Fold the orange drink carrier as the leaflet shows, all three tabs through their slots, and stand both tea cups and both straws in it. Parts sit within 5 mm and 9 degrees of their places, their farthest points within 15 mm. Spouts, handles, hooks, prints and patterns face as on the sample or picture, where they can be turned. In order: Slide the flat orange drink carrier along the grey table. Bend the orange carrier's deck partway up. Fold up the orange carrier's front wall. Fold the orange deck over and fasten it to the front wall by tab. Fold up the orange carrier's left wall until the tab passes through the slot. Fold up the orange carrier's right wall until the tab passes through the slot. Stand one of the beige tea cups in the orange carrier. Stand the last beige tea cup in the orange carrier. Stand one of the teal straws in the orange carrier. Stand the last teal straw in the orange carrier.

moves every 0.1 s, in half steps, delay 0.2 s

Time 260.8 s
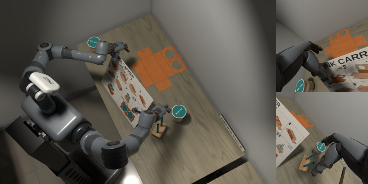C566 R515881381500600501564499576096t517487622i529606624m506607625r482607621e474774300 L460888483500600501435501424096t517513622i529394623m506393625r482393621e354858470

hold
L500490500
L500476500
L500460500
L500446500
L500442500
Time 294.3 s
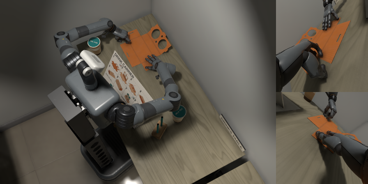C566 R511959498491599508442488581048t572587586i534646593m506657597r478648593e537871398 L458952553514599498403514518017t517477607i526430609m506456575r487460567e368877505

L513508482
Rt496500504 L513508482t500501501
L511504483
Rm500494507 L510500482
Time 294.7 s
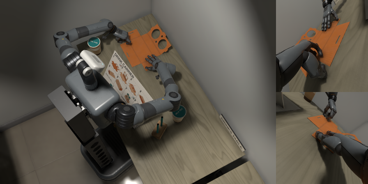C566 R511959497491599508442488581049t572586586i534646593m506657597r478648593e537871398 L459952550514599498403514518017t517477607i526430609m506456575r487460567e368876505

Rt496500503m500495506 L510494482t503499500
Rt496499503 L510488482t505498499
Rt497499503 L513482482
Rt496500502 L514480480t507496498
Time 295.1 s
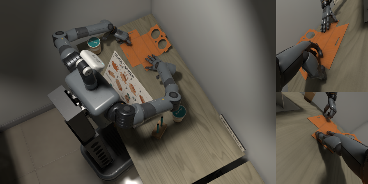C566 R512959498491599508441488580048t572586587i534646593m506656598r478648593e537871397 L459951548513599498403513518020t513480609i526430609m506456575r487460567e366875504

Rt496501502 L513488485t507495497
Rm500495505 Lt503497498
Lt499500500
R507530501t497500502 Lt498501500
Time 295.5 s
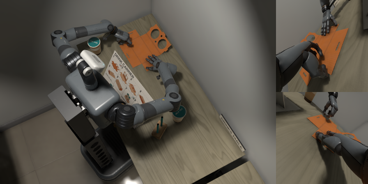C566 R512959497490599508441488580048t571586587i534646593m506656598r478648593e537872397 L461947544514599498403514519017t519477608i526430609m506456575r487460567e364872504

Rt497500501m500496505 L499504504
R506530500 Lt499500500
hold
hold
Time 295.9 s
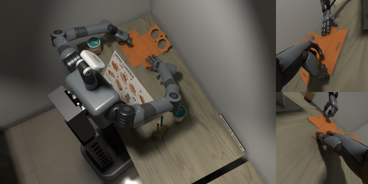C566 R512959497491599508441488580048t571587587i534646593m506656597r478648593e537872397 L461947544514599498403514518017t518477607i526430609m506456575r487460567e364872504

Rt496501501
L503504505
Rt496502501m500496505 L502504507
hold
R506528500 L503504505
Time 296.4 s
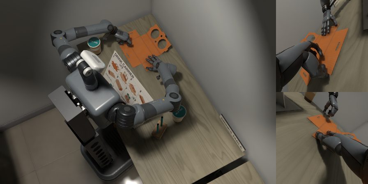C566 R512959497491599508441488580048t571586586i534646593m506656597r478648593e537871397 L461947544514599498403514518017t518477607i526430609m506456575r487460567e364872504

hold
R504528501t496501502m500496506
R503528503 L497506510500498500500
R498528506 L490506521500494500500
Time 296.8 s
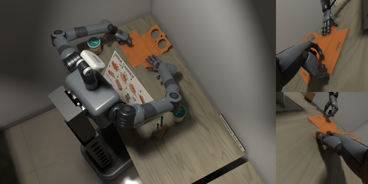C566 R512959497491599508441488580048t571587586i534646593m506657597r478648593e537871397 L461947545514599498403514518017t518477607i526430609m506456575r487460567e364873504

R495528509 L484506531500492500500e499494502
R491528511 L482506537500492500500e500494503
R491528511 L484514531499494502500
R491528508 L491524516499496502500
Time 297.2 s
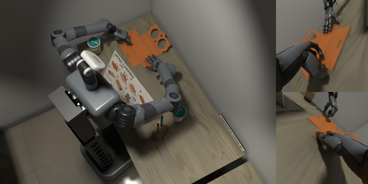C566 R512959498491599509442488580047t571587586i534646593m506656598r478648593e537872397 L458948549514599499402514514017t518477607i526430609m506456575r487460567e364872504

R493528505t497500502 L498528506
Rm500496505 L500524503
Rt498500502 L500518503
Rm500497504
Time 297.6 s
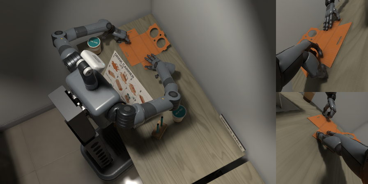C566 R510959499491599509442488581047t570588586i534646593m506656598r478648593e536871399 L457951551514599498402514511017t518477607i526430609m506456575r487460567e365874504

Rm500498503
Rt498500501 Lt499501501
Rm500497503
R499528502 L503510500
R496528505t499499501m500496504e492486522 L508510497
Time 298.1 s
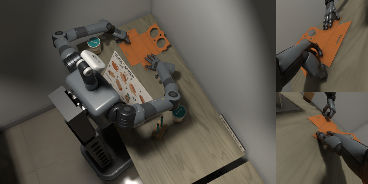C566 R510959499491599508442488581047t570588586i534646593m506657597r478648593e536871399 L457952551513599499402513511017t518476607i526430609m506456575r487460567e365875504

R495528506e491486526 L512512492t500501502
R493528505t500499501 L515512492
R493528505t500499502 L514512493
Rm500497505 L511514493
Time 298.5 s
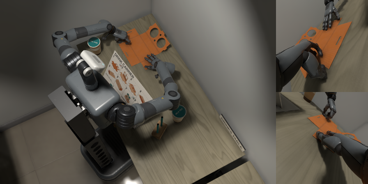C566 R510959499491599508442488580047t570587586i534646593m506656597r478648593e536871400 L457952551513599499401513511018t515478608i526430609m506456575r487460567e365874504

Lt503498500
hold
Rt499499501 Lt504497499
Rm500497504 L510514495t504496499
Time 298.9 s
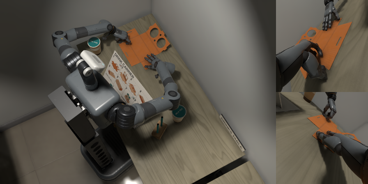C566 R510959499491599509442488580047t570588586i534646593m506656598r478648593e536871400 L458952550512599500401512512020t515480609i526430609m506456575r487460567e365874504

Rt499498501m500497503 L511510493t505495499
Rt500498501 L511506491
L511502491494500500500t506494499
Rm500498502 L513498490491500508500t506493498
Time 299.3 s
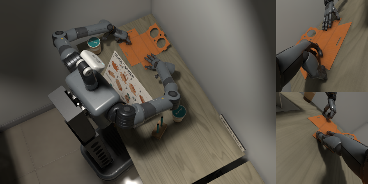C566 R510959499491599509442487580048t571587586i534646593m506656598r478648593e536871400 L458952550512599500401512512020t515480608i526430609m506456575r487460567e366874504

Rt500499501 L515496492487500515500t507492497
Rm500498501 L516494493485498521500t507491497
Rt500499502m500498501 L518492494485498524500t508490496
Rt499501501m500499500 L518490494482500527500
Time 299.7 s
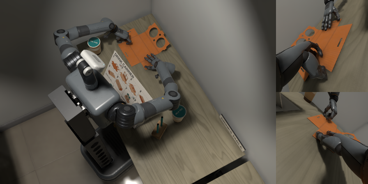C566 R510959500491599509441487580048t571586586i534646593m506656598r478648593e536871399 L458951550503600493401504512021t515481609i526430609m506456575r487460567e368873506

Rt500499502m500500498 L521490494481498528500t508489495
Rt500500501m500500497 L524492494482498530500t508489495
Rt500499501m500501496 L524492494482498530500
L522496493486498522500t506493498
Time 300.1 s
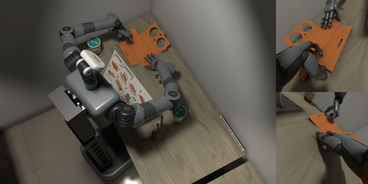C566 R510959499491599509441487580048t571587586i534646593m506656597r478648593e536871399 L459949550482597482402484512021t516481608i526430609m506456575r487460567e377873511

R492528503 Lt503494498i500503499m500500499r500500499
Rt500499502m500501499 L513502490t502493498i499504499m500500497r500500497
Rm500500503 Lt498501500i500499500m500500501r500500501
Rt501497503 Lm500500501r500500501
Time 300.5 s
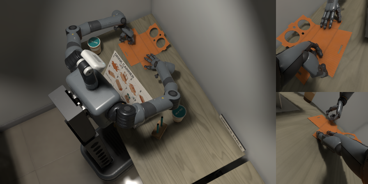C566 R509960499490599508441488580047t571588585i534646593m506657594r478648592e535871400 L462947549471592475405473513015t519475607i526432608m506456574r487460566e386873514

R499526504m500498504 L499504504i500497501
L497504503
Rt500497503m500498503r500500501
Li499505502
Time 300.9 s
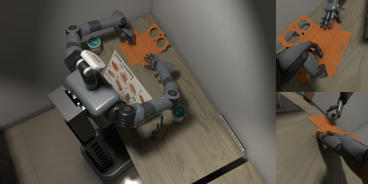C566 R509960500491599507442489580048t571588585i534646593m506658595r478648592e535871400 L462947549471592475405473513017t517477607i526430608m506456575r487460567e386873514

Rt500497504m500497504 Li499509496
Li499509496
L502502504i499509495
R498528499t501496503m500497503 Li499508495
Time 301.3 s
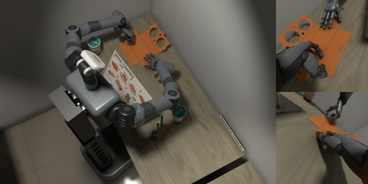C566 R509959500491599508442488580048t571588586i534646593m506657596r478648593e535871400 L461947549471592475405473513014t517477607i525437607m506456575r487460567e386873514

Rt499498503 L503504503i499508494
R500528500t501496503 L502504504i499508494
Li499507494
Rt500497503m500498504 Li500507493
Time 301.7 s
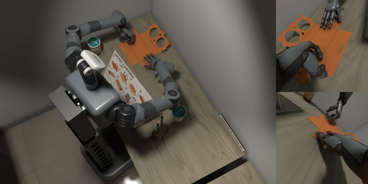C566 R509959500490599508442488580047t571588586i534646593m506657596r478648593e535871400 L461947549471592475405473513009t517477607i525447600m506456575r487460567e386873514

Rt500497503 Li500506493
Li500506493
Rm500497504 Li500505493
Li500505492
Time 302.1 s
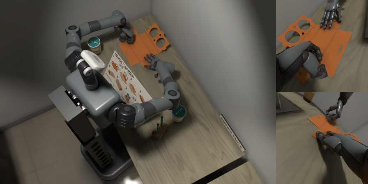C566 R509959500490599508442488580048t571587586i534646593m506657597r478648593e535871400 L461947549471592475405473513005t517477607i524456592m506456575r487460567e386873514

Li500504492
Li500504492
Rt501497502 L500504503i500503492
Li500503492
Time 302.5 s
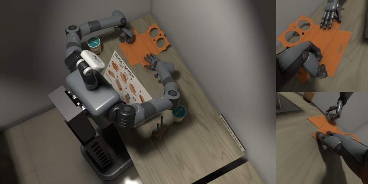C566 R509959500491599508442488580048t571587586i534646593m506657597r478648593e535871400 L461947549471592475405473513002t517477607i524461583m506456575r487460567e386873514

L500504503i500501494
Rm500497504
Rt500498502
L502502501
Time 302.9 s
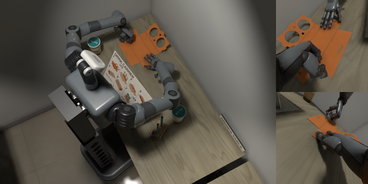C566 R509959500491599508442488580049t571586586i534646593m506657597r478648593e535871400 L461947549471592475405473513001t517477607i524464573m506456575r487460567e386873514

R497528497m500496504 L503494487498504499500
R494528498 L505486470500508497500
R493528496t500498503 L507482451501512496500
R491530495 L512482431501514493500e463478494
Rt500498503m500496505 L512488418501516490500
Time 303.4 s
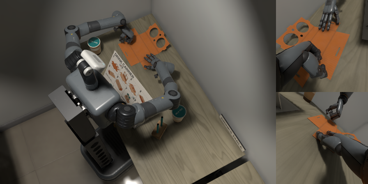C566 R509959500491599508442488581048t571587586i534646593m506657596r478648593e536871400 L462945545471593476405474515001t517477607i524464572m506456575r487460567e383872513

L514496410501518490500
Rm500496506 L516506411501516490500
R494528500t502497503 L515516415499516492500
L513524427500514494500
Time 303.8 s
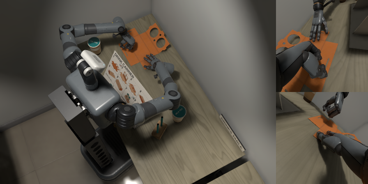C566 R508960499491599508442488581046t569589586i534646593m506657596r478648593e536870400 L465942527474595482406480527001t517477607i524464572m506456575r487460567e376869512

Rt503496503 L515526439501508496500
Rt504495503 L514526449500504497500
Rt503495503 L514524456
L511528472
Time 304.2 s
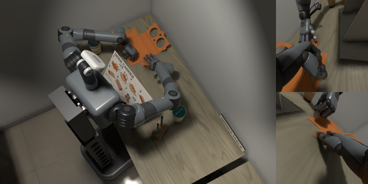C566 R508959499491599508442488581046t568589586i534646593m506657597r478648593e536870400 L467946512477596485408483535001t517477607i524464572m506456575r487460567e374872510

Rt504495503 L509530487
Rt505494503 L503528497
Rt506494503 L500522503
Rt505494503 L499514504
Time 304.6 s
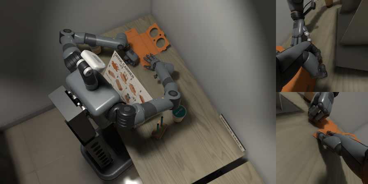C566 R508959499491599509442488581046t569589586i534646593m506657597r478648593e536870400 L470951503478596485408484536001t517477607i524464572m506456575r487460567e375876509

Rt506493503
Rt506493503
hold
Rt507492503
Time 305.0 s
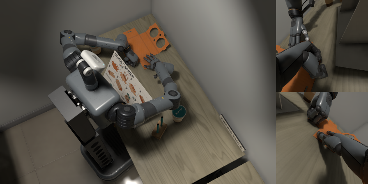C566 R508959499491599509442488581046t569589586i534646593m506657597r478648593e536870400 L470954502478596485408484536001t518477606i524464572m506456575r487460567e376877508

L503510508
Rt508492503 L508512512499502502500
Rt508491503 L513510516
R493530499 L517510517
Rt509490503 L517508514
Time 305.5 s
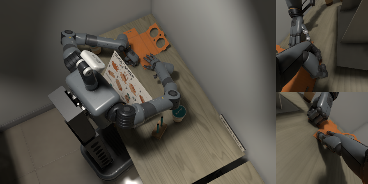C566 R508959499491599509443488581046t569589586i534646593m506657597r478648593e536870400 L471954503477596486408484537001t519477606i524464572m506456575r487460567e377878509

R491528498t508492503 L518506513
Rt507493503 L517500514
L515494513497500497500
Rt506494503 L515488513497498495500
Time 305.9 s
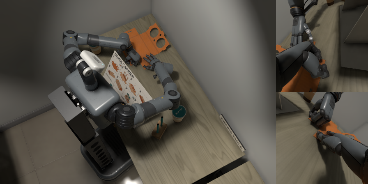C566 R508960499491599509443488581047t569588585i534646593m506657597r478648593e536870400 L474954505476596485408483537003t522480608i524464572m506456575r487460567e380879509

L515484513495498493500
Rt505494503 L514484512495498493500t496496498
L515486510494496495500
L513488509494496495500
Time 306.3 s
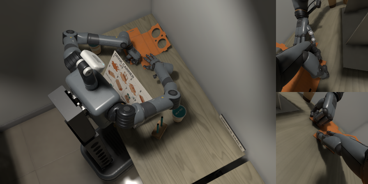C566 R508960499491599509443488582047t570588585i534646593m506657597r478648593e536870400 L475952506479596482407487536005t521481610i524464572m506456575r487460567e379879509

Rt504495503 L513488509495496493500
hold
hold
Rt504496503
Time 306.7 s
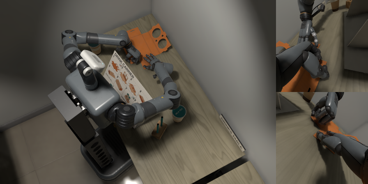C566 R508960499492599509444488582047t569588585i534646593m506657597r478648593e536870400 L475950507483596478406491533005t521482610i524464572m506456575r487460567e378878509

hold
Rt503496503
Rt505494504
Rm500495505 L512496505
Rt506493504 L515490507497498497500
R495530496t505494503 L518484507497496495500
Rt507492503m500496505 L518484507495496493500
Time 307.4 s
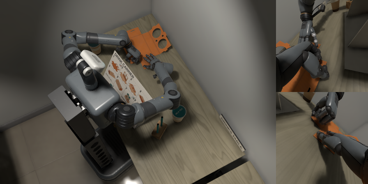C566 R508959499491599509443488581045t569589586i534646593m506656597r478648593e536870400 L476950507483596478406491533005t521482610i524464572m506456575r487460567e378878509

Rt507491503m500495506 L519482508495496493500
L519484508495496493500
Rt507492503m500496506 L519484508494498492500
Rt506494503 L521484510492498491500
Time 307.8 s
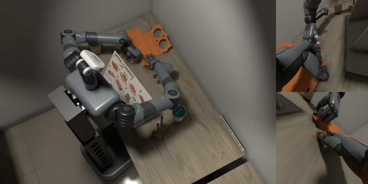C566 R508959499491599509443488582046t569589586i534646593m506656597r478648593e536870400 L477947508487596475405495530006t520483611i524464572m506456575r487460567e377877509

Rt505495503 L521484510493496489500
Rt506494503 L522486511493496489500
Rt508491504 L525488511492498491500
L531486513492498491500
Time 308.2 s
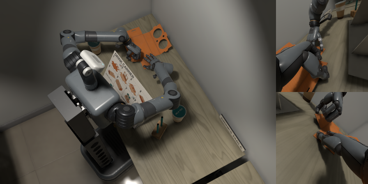C566 R508959499491599509443488582046t569589586i534646593m506656597r478648593e536870400 L478943508493595470404502527006t521483611i524464572m506456575r487460567e376877509

Rt509491504m500496505 L537486516493498489500e519506506
R494530498492496491500 L545490518
L551494520
Rt508491503 L554504520497500497500
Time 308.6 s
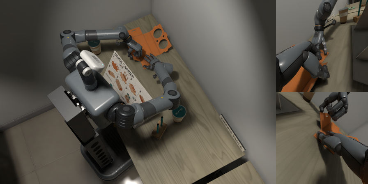C566 R507959499492599509444488582046t569589586i534646593m506656598r478648593e536870400 L481939510499594466403507525005t522482610i524464572m506456575r487460567e378878509

Rt509490503 L551504523
R497528495t509490504 L546506523
R497528495t509490504 L539510522
R495528496t510489504 L529508519
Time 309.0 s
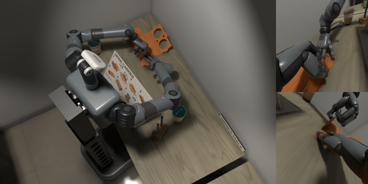C566 R507960499491599509444487582046t570588585i534646593m506657597r478648593e536870400 L493937514501594465404510525001t518478608i524464572m506456575r487460567e387881511

L515498513
L499478504
Rt510488505 L486460498
L484460494
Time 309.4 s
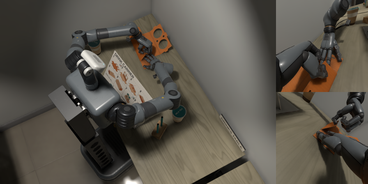C566 R507960499491599509444487582046t570588585i534646593m506656597r478648593e536870400 L499938517501594465404510525001t518478608i524464572m506456575r487460567e394882511

L488468495
L496482499
R495530493m500497504
Rt510487504
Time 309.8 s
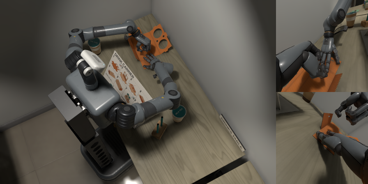C566 R507959500491599509443487581047t570588586i534646593m506656598r478648593e536870400 L497930516501594465404510524001t517477608i524464572m506456575r487460567e389879512

Rt511487504
hold
R497528495t510489505
Rt509490504
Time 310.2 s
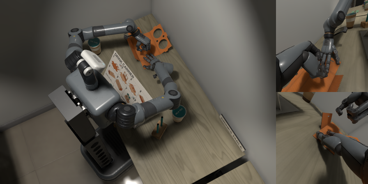C566 R507960499491599509444487582048t570587586i534646593m506657597r478648593e536870400 L496929516501594465404510524001t517477608i524464572m506456575r487460567e389878512

Rm500496504
L502500501
hold
L500502503
hold
Rt508490504 Lt500499500i501484527
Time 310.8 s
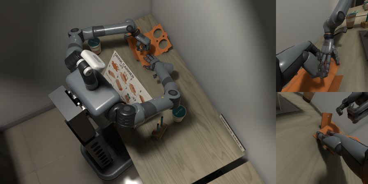C566 R507960499491599508443488581047t570587586i534646593m506656597r478648593e536870400 L496929516501594465404510524001t517477608i524464572m506456575r487460567e389878512

Rt508491504m500496505 Lt500504500i502466534
Lt500510502i503463531
Rm500496506 Lt500513509i503466522
Rt507492504 Lt500514514i502476519
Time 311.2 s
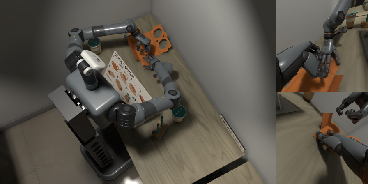C566 R507960499491599508443488581047t570587586i534646593m506656596r478648593e536870400 L496929516501594465404510524013t517479608i525443602m506456575r487460567e389878512

Rt507491504 Lt500517513i502477514
Lt500518507i502480506
Lt500516501i501485500
Rt507492504
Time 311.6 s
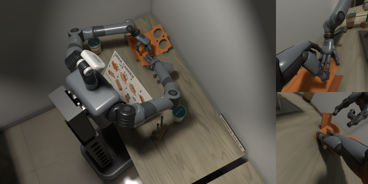C566 R507960499491599508443488581047t570588586i534646593m506657597r478648593e536870400 L496929516501594465404510524051t517499623i528407625m506456575r487460567e389878512

Rt506493504 Lt500502500i500499500
R494524495 L509496508502498501500t500490501i499509501
R488520492 L521486515506494502500t500488501i499511501
R481518492 L539476525512488505500t500489501i499512499
